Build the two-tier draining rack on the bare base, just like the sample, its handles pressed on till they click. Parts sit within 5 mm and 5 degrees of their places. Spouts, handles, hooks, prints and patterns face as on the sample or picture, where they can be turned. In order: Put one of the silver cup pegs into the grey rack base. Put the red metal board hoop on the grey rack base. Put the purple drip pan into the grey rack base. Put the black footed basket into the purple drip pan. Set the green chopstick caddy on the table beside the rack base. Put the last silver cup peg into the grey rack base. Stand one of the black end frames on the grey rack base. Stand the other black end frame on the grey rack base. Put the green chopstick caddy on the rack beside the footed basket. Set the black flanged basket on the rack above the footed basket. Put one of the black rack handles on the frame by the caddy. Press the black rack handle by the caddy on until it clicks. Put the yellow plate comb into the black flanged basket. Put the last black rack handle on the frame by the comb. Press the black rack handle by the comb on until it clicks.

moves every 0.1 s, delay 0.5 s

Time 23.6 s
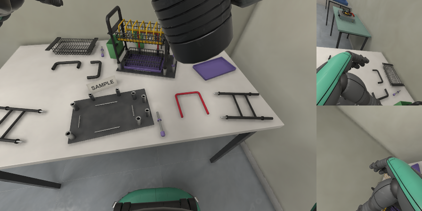C553 R510503334461501592592499539096t515488623i521606624m504606625r487607622l472604602e581475270 L438520326495547588600499506096t515512623i521394624m504394625r487393622l472396602e397479246 E497545

hold
R503505501499501502500 L500500500500500498500
R506513504497502504500 L500501500499501495500
R512526508494503507500 L500503501498501490500
R517537511492504511500 L499505501497501486500
R521545513491505514500 L499507501496502483500
R523549515490506515500 L499507502496502481500
R523550515489506515500e514523513 L499507502497502481500
R523550515489506515500e515523511 L499508502497502481500
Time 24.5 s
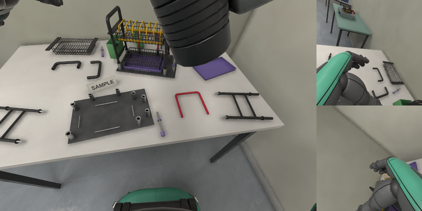C553 R513509336463503593593506536096t515488623i521606624m504606625r487607622l472604602e582477272 L439520326499548587600493505096t515512623i521394624m504394625r487393622l472396602e395481245 E497545

R523549515489506515500e517525509 L499509501496503481500
R523550515489506515500e520526507 L499509502496503480500
R523550515489506515500 L500511502497503480500
R522547514489506515500 L500512503498503481500
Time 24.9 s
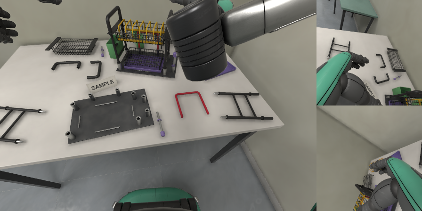C553 R522528341469508595592529527096t515488623i521606624m504606625r487607622l472604602e587486279 L439523326514551585595468504096t515512623i521394624m504394625r487393622l472396602e387488242 E497545

R521545513490506516500 L500514503498503481500
R520543512491506517500 L500516504498503481500
R519540512491506517500e516521496 L501520506498504481500
R518538512491506517500 L500523507498504481500
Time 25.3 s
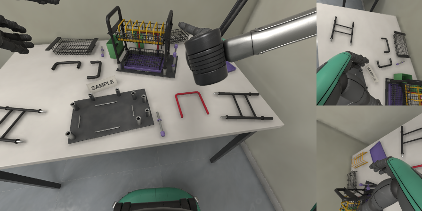C553 R532549348475516595585551514096t515488623i521606624m504606625r487607622l472604602e594497282 L439527327531549581583444503096t515512623i521394624m504394625r487393622l472396602e380498239 E497545

R516535511491506517500e516524494 L499524509498504481500
R515533509492506517500e518528493 L498525510497504481500
R513527508493506517500e516523490 L498525511497505481500
R511522506494507518500 L498526510497505481500
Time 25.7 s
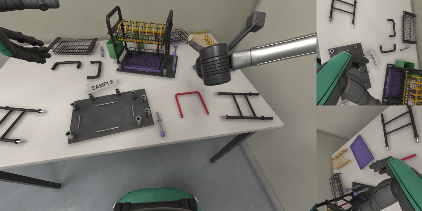C553 R540567353478523595571570499096t515488623i521606624m504606625r487607622l472604602e602508281 L440534329547541578565424501096t515512623i521394624m504394625r487393622l472396602e375510236 E497545

R508515505496507518500 L498524510497504481500
R506513502496506518500 L498525509497504481500
R503507502496506518500 L498523508497503481500
R501503501497506519500 L499523507497503481500
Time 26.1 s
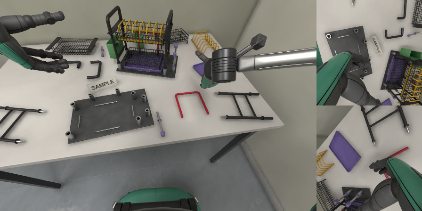C554 R546580357480528594552584485096t515488623i521606624m504606625r487607622l472604602e608517278 L440543333561530573542409502096t515512623i521394624m504394625r487393622l472396602e372521233 E497545

R500501499497505519500 L500522506497502480500
R500500499496505519500 L500520505498501480500
R499499499496504519500 L501518503498500481500
R499499500496504519500 L502516501498499481500
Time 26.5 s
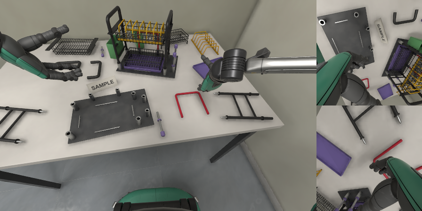C553 R549586359482529594526594477096t515488623i521606624m504606625r487607622l472604602e613522274 L440553337571515569517401504096t515512623i521394624m504394625r487393622l472396602e371528231 E497545

R500499500495504518500e507501489 L503515499497497481500
R501499500495504518500 L504513497497496481500
R500499499495504519500 L504512496496496481500
R500500500495505519500 L504512494496495481500
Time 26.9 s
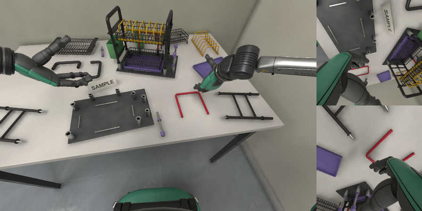C553 R549586359482528594502596472096t515488623i521606624m504606625r487607622l472604602e616524271 L440560339574499567492401507096t515512623i521394624m504394625r487393622l472396602e371530230 E497545

R500499500496504514500 L503508496497496486500
hold
L500500499
L500500499500500500500
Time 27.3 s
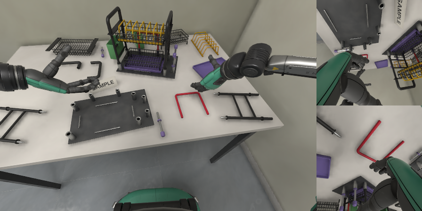C553 R549587359480529593472590466096t515488623i521606624m504606625r487607622l472604602e619526265 L441566339568481571463408511096t515512623i521394624m504394625r487393622l472396602e371532230 E497545

hold
L500499500
Lr500502501
R500500500 Li501500500m501500500r500525500l501510505
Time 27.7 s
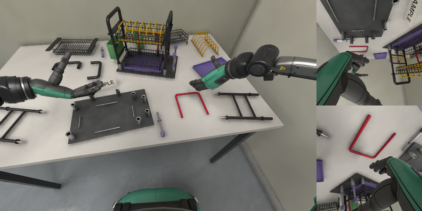C553 R549586359479530593460584464096t515488623i521606624m504606625r487607622l472604602e620527263 L441568338562475574451414512096t515512623i521394624m504394625r487393622l472396602e371533229 E497545

Li502500500m502500500r501555484l504540505
Lr502560458l507562484
Li502500500r502539446l506552457
Ll503525456
Lr501501484l500503473
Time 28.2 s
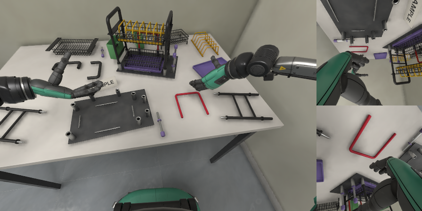C553 R549586359479530593460584464096t515488623i521606624m504606625r487607622l472604602e620527263 L441568338562475574451414512096t515512623i521394624m504394625r487393622l472396602e371533229 E497545

Lr500499496l500500493
R500500500499501502500 L500500500500499499500t500497501i500506501m500503500l501499496
R500500500498503508500 L500499500500497498500t500491501i500512501m500509500r500500499
R500499500496505514500 L499499501499494496500t500489501i500514501m500512500
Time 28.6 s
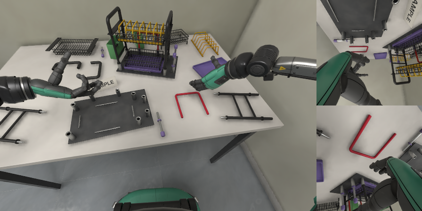C553 R549587359479530593460584464096t515488623i521606624m504606625r487607622l472604602e620527263 L441568338562475574451414512096t515512623i523395624m506394625r489460575l479462577e371533229 E497545

R501499499495506518500 L497497502499489494500t500488500i500512500m500512500l500500499
R500499500494506518500 L496496502498486492500t500489500i500511500m500512500
R500500500494506518500 L496496502498484491500t500488500i500511500m500512500
R500499500495507518500 L496496503498483490500t500486500i500511500m500512500
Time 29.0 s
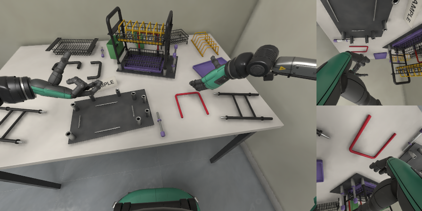C553 R549587359479530593459584464096t515488623i521606624m504606625r487607622l472604602e620527263 L441568338562474574451414511096t515512623i524396625m506394625r490459567l479462562e371533229 E497545

R500500500495507518500 L497497503498483489500t500488500i500512500m500512500
R500499500495507518500 L497497503497483489500t500489500i500512500m500512500
R501500500494507517500 L498498502497484489500t500490500i500506500m501512500
R500499500494507517500 L499498502497484489500t500491500i500505500m501505500
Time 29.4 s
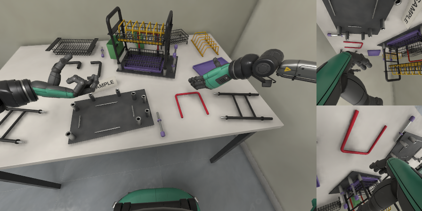C553 R549586359480532593437568463096t515488623i521606624m504606625r487607622l472604602e622530260 L439567339547471584441419505068t515496624i524415626m506411625r490460566l479461560e371537224 E497545

R499499500495507517500 L500499501497484489500t500497500m500504500
R500499500495508518500 L500499501496484488500t500497500
R501500500494508517500 L500500501495485488500t500497499i500503499m500504499e506524502
R500500500494508517500 L501500502495486488500t501490497i499505498m500506498r500500497l500500498
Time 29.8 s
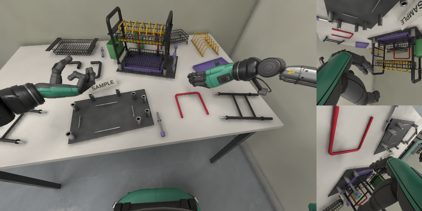C553 R549587359481533592418547466096t515488623i521606624m504606625r487607622l472604602e623532258 L437565341521469593430429492038t515481624i524429626m506426625r490460566l479461560e372543222 E497545

R499499500494508517500 L502502502495486488500t500499500i500499500m500501500r501500500l501500500
R499499500494508517500 L502501502495486487500i500498501m500498501r500500501
R500499500494508517500 L503503502494486486500l500500501
R500499500494509517500 L504504503494487486500
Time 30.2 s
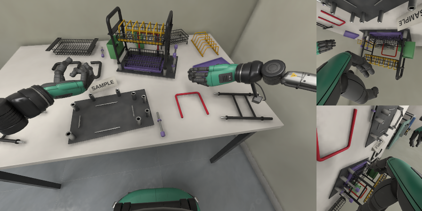C553 R549586359482536592406522473096t515488623i521606624m504606625r487607622l472604602e624536255 L436565341495473596423440479028t515475624i524433626m506432625r490460566l479461560e374551222 E497545

R499499500494509516500 L506504503494487487500
R498499500494509516500 L506505502493488486500
R498499500493509516500 L507505501493488486500
R498499500493510516500 L508505500492489486500
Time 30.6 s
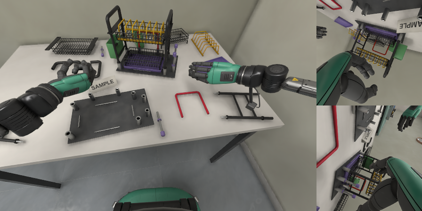C553 R549586359483539591402500481096t515488623i521606624m504606625r487607622l472604602e624538253 L436565342475481595419450468023t515472624i524433625m506434625r491460566l479461559e377560223 E497545

R497498500493510515500 L509504499492489486500
R498498500492511515500 L510505498491490485500
R498497501492511514500 L511506497491491485500
R498498501491512513500 L512506495491492485500
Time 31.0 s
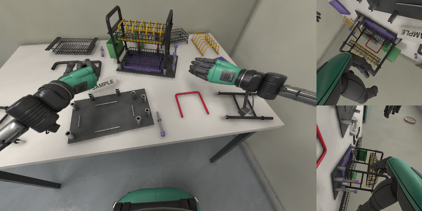C553 R549586359485543589403476495096t515488623i521606624m504606625r487607622l472604602e624544251 L437568343455497589417463457025t515473624i524433626m506433625r490460566l478461560e384572228 E497545

R498497501490512511500 L514506494490492485500
R498497501490512510500 L515507493489493484500
R499497501489513509500 L516507492489494484500
R499497501488513509500 L516508490489495485500
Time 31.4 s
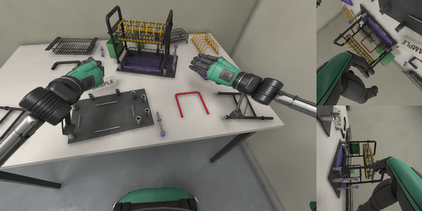C553 R549586359488550586413454515096t515488623i521606624m504606625r487607622l472604602e622555246 L440572342443520580418475448025t515473624i524433626m506433625r490460566l478461560e396584236 E497545

R500496502487513508500e481528499 L518508490488496485500
R500497502487513507500e480526503 L519510490487497485500
R499498502487513506500 L521511490487498485500
R499498502487513506500 L523512490487499485500
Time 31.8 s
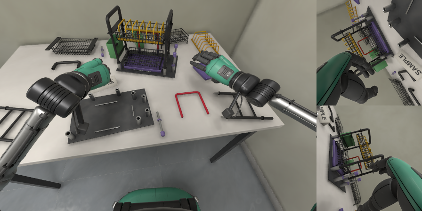C553 R549586359493560579425445536096t515488623i521606624m504606625r487607622l472604602e617567243 L446575339442544569420485442025t515473624i524433626m506433625r490460566l478461560e405590242 E497545

R500497502486513505500 L525512491487500485500
R501497502486513505500 L527513491486502486500
R500497502487512505500 L528514490485504487500
R500499502488510504500 L530514490485505487500
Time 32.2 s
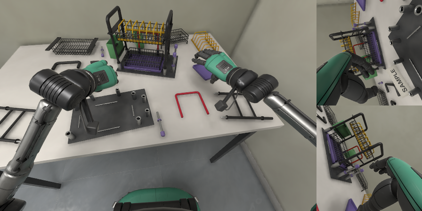C553 R549586359499574567440446559096t515488623i521606624m504606625r487607622l472604602e610577244 L454580334450566557420492440025t515473624i524433626m506433625r490460566l478461560e413594245 E497545

R500499501490508503500 L531515490486506488500
R501499501493505502500 L533516489486508489500
L535517487486510490500
L536517487486511491500e511501505
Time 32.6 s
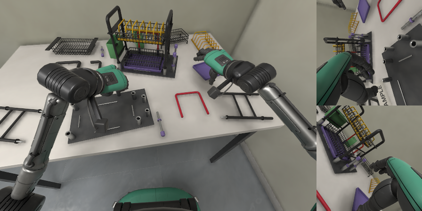C553 R549586359502584554454453576096t515488623i521606624m504606625r487607622l472604602e605581248 L463585331464582545419496441025t515473624i524433626m506433625r490460566l478461560e419596247 E497545

R500500499500500500500 L538519486486512492500e507498508
L539520486487513494500e501496512
L537519486488514495500e502495513
L533517487490513496500e505496511
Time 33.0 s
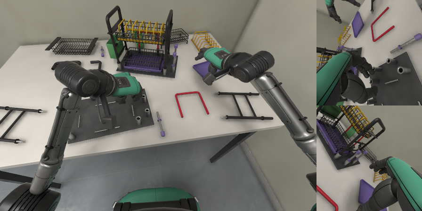C553 R549586359503591540466463586096t515488623i521606624m504606625r487607622l472604602e601582254 L477592326482594529414499449025t515473624i524433626m506433625r490460566l478461560e427598248 E497545

L526513490493510497500e503496510
L518510493495507498500e498496509
L508504497e496496506
L503501499
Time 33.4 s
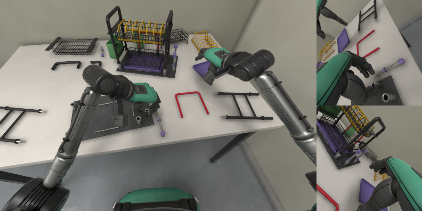C553 R549586359503592540466464587096t515488623i521606624m504606625r487607622l472604602e601582254 L495601318496599510406500467025t515473624i524433626m506433625r490460566l478461560e430597253 E497545

hold
hold
L499501500
L499508501
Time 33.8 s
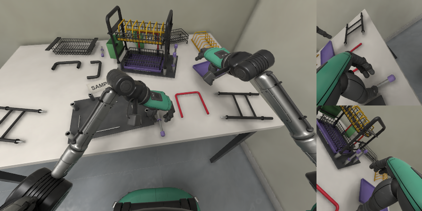C553 R549586359503592540466463587096t515488623i521606624m504606625r487607622l472604602e601582254 L504606314500600500402500480025t515473624i524433626m506433625r490460566l478461560e430595257 E497545

L499517501
L500522501
L500523500
L500521500
L500518500
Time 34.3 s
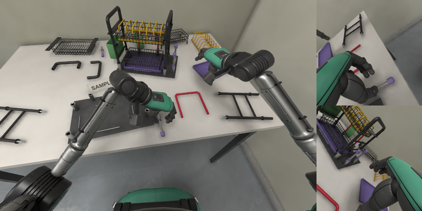C553 R549586359503592540466463587096t515488623i521606624m504606625r487607622l472604602e601582254 L505606314500600500402500480025t515473624i524433626m506433625r490460566l478461560e430595257 E497545

L500515500
L500513500
L500508500
hold
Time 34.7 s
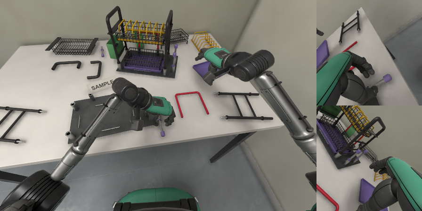C553 R549586359503592540466463587096t515488623i521606624m504606625r487607622l472604602e601582254 L505616315500600500402500480025t515473624i524433626m506433625r490460566l478461560e429597253 E497545

hold
Lt500497500i500503500m500503500
Lt500495500i500506500m500505500
Lm500505500
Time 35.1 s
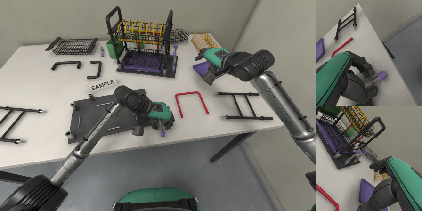C553 R549586359503592540466463587096t515488623i521606624m504606625r487607622l472604602e601582254 L505621315500600500402500480025t515473624i524433626m506433625r490460566l478461560e429597252 E497545

Lt500495500i500507500m500505500
L499501499499500500500t500496500i500507499m500505500
Lt500496500i500508499m500505500
Lt500496500i500507499m500506500
L500501500t500496500i500505500m500506500
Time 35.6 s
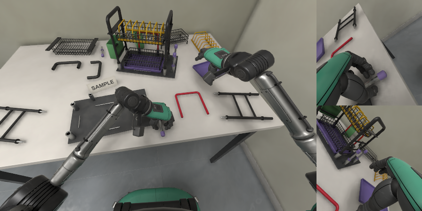C553 R549586359503592540466463587096t515488623i521606624m504606625r487607622l472604602e601582254 L505621315501600500402501480020t515470624i524435626m506436625r490460566l478461560e429597252 E497545

Lt500499500i499501500m500501500
Lt500494498i499502499m500502498r500500499
Lt501489496i499504498m500503497r500500497l501500497
Lt501486495i499506497m499506497
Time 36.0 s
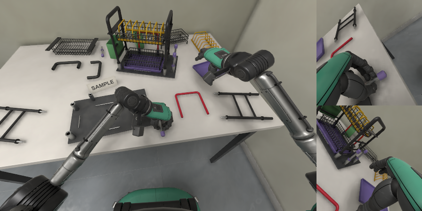C553 R549586359503592540466463587096t515488623i521606624m504606625r487607622l472604602e601582254 L505621315501600500402501480009t515466624i524442625m506441626r490460566l478461560e429597252 E497545

Lr500500497
Li498507498r500500497l501500497
Lr500500497
Lr500500497
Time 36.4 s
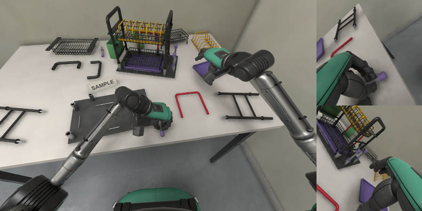C553 R549586359503592540466463587096t515488623i521606624m504606625r487607622l472604602e601582254 L505621315501600500402501480006t515465624i524445625m507444625r490460565l479461559e429597252 E497545

Lr500500497l500500498
hold
Li499504499l501501500
hold
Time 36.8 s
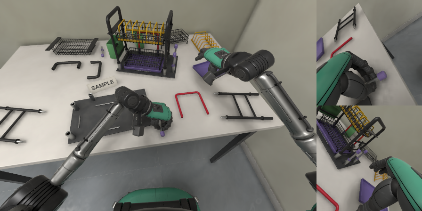C553 R549586359503592540466463587096t515488623i521606624m504606625r487607622l472604602e601582255 L505621315501600500402501480005t515464624i524445625m506444625r490460561l479461555e429597252 E497545

Lr500499499
hold
hold
Li500502499
hold
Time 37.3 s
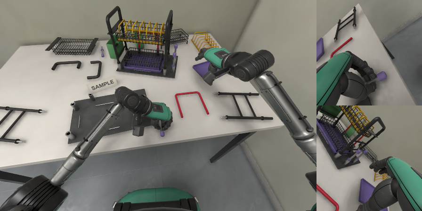C553 R549586359503592540466463587096t515488623i521606624m504606625r487607622l472604602e601582255 L505621315501600500402501480005t515465624i523445626m506444625r490460559l479461554e429597252 E497545

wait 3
L500496500
L500490500
L500482500l500501500
L500478500
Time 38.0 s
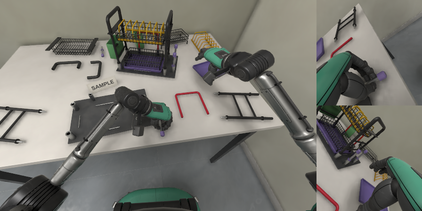C553 R549586359503592540466463587096t515488623i521606624m504606625r487607622l472604602e601582254 L505621315501600500402501480005t515464624i524445626m506444625r491460558l480462554e429597252 E497545

L500480500
L500485500
L500492500
L500497500
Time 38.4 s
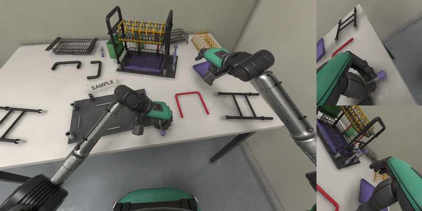C553 R549586359503592540466463587096t515488623i521606624m504606625r487607622l472604602e601582254 L505618315501600499402501480005t515464624i524443626m506444625r491460558l480462554e429597253 E497545

hold
hold
L498498501502502501500
L496495503505505502500
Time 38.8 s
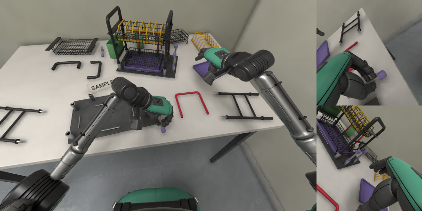C553 R549586359503592540466463587096t515488623i521606624m504606625r487607622l472604602e601582254 L505612315501600500402501480005t515464624i524443626m506444625r491460558l479463554e429596255 E497545

L493492505508509504500
L490490507511511505500
L488489508512513506500
L487489508512514506500
L487489509512515506500
L486489509512515506500
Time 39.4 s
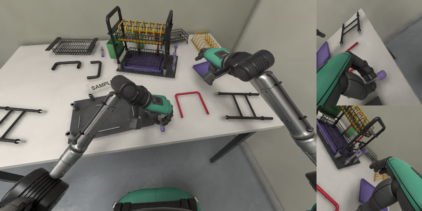C553 R549586359503592540466463587096t515488623i521606624m504606625r487607622l472604602e601582254 L504611316499600504401500484005t515464624i524443626m506444625r491460558l479463554e428595257 E497545

L486489509512514507500
L485490509512514507500
L485491509512514508500e489493505
L485491509512514508500
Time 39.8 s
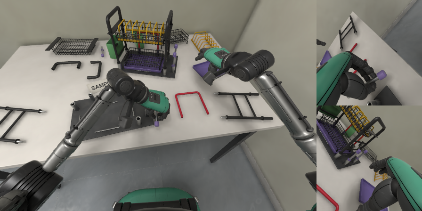C553 R549586359503592540466463587096t515488623i521606624m504606625r487607622l472604602e601582254 L499607319494598519400494499005t515464624i524443626m506444625r491460558l479463554e425592260 E497545

L485491509512514508500
L485491508512514508500
L486493507511514509500
L486493507511514509500
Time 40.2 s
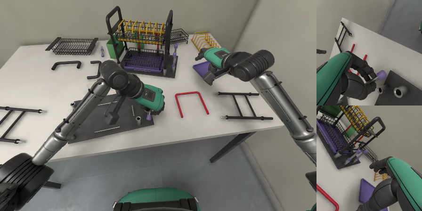C553 R549586359503592540466463587096t515488623i521606624m504606625r487607622l472604602e601582254 L493602324491591540404481520005t515464624i524443626m506444625r491460558l479463554e418587264 E497545

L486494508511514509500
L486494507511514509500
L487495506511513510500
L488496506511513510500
